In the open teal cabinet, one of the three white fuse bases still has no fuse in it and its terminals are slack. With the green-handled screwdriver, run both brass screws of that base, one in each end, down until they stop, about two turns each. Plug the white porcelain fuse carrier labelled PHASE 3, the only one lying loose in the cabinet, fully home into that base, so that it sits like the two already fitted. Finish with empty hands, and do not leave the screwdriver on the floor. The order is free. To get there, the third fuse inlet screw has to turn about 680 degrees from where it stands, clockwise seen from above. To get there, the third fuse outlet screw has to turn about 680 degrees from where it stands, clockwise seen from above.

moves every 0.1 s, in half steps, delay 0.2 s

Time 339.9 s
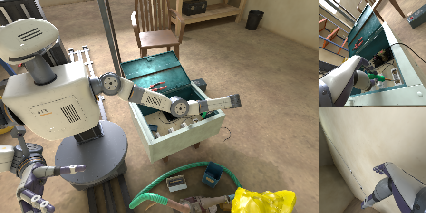C546 R448597281600499494494459409096t515488623i521606624m504606625r487607622l472604602e342563283 L573703433475597499562516424009t515467624i523445624m506440626r490457556l478459551e521651395

L502502498
L502502496
hold
hold
hold
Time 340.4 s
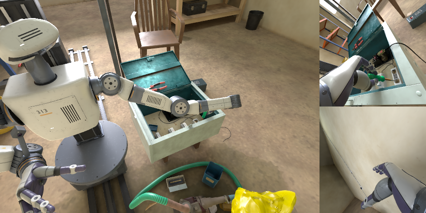C546 R448597281600499494494459409096t515488623i521606624m504606625r487607622l472604602e342563283 L574703433475597499562516424009t515467624i523445624m506440626r490457556l478459551e521650395

hold
L500502498
hold
L500502498
Lt499491497m500507497
L500504500
hold
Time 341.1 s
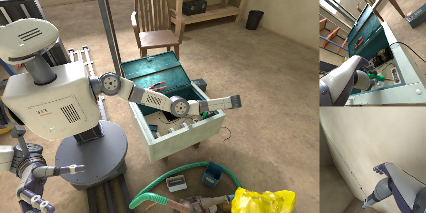C546 R448597281600499494494459409096t515488623i521606624m504606625r487607622l472604602e342563283 L574703432475597499562516424009t515467624i523445624m506440626r490457556l478459551e521650395

hold
hold
L498502498500510500500
L496504498500526500500e477544453
L494504496498548500500e458564425
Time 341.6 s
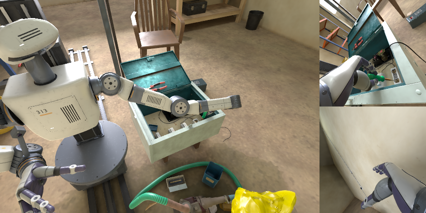C546 R448597281600499494494459409096t515488623i521606624m504606625r487607622l472604602e342563283 L574703432475597499562516423009t514467624i523446624m507440626r490457556l478459551e521650395

L490504496498564500500e442576414
L488502496500572502500e428584428
L488502498500576502500e424582448
L488504500500576502500
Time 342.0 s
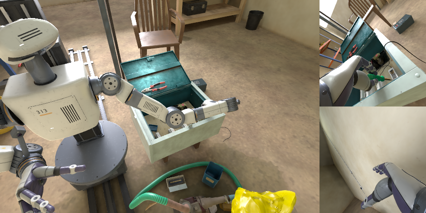C546 R448597281600499494494459409096t515488623i521606624m504606625r487607622l472604602e342563283 L572703432476597506531514406009t514467624i523446624m507440626r490457556l478459551e510666379

L488504502500576502500t501490497
L490504502500576502500
L492504502500576500500
L492504504500576500500
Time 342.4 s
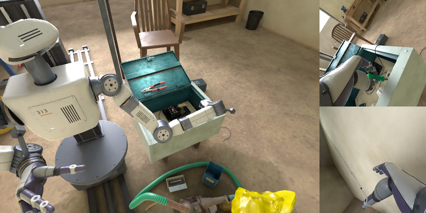C546 R448597281600499494494459409096t515488623i521606624m504606625r487607622l472604602e342563283 L570703432481597518479514403009t514467624i523446624m507440626r490457556l478459551e495680374

L492504506500574502500
L492504506500576502500
L494504506500576502500e449538549
L500502500500500500500
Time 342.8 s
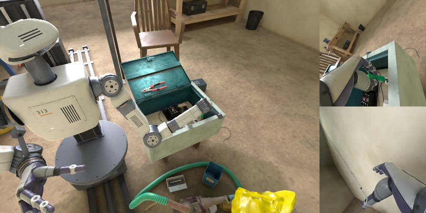C546 R448597281600499494494459409096t515488623i521606624m504606625r487607622l472604602e342563283 L569703433492597525432513428009t515467624i523446624m507440626r490457556l478459551e483688376

L502498498
hold
L502504500
hold
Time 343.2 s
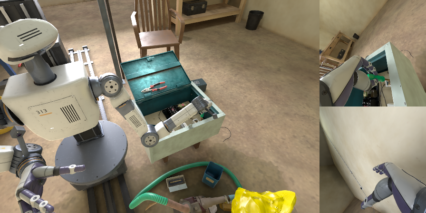C546 R448597281600498494494459409096t515488623i521606624m504606625r487607622l472604602e342563283 L569702433494597524429513431009t515467624i523446624m507440626r490457556l478459551e483688377

hold
Le505492482
Le509486468
Le511480462
hold
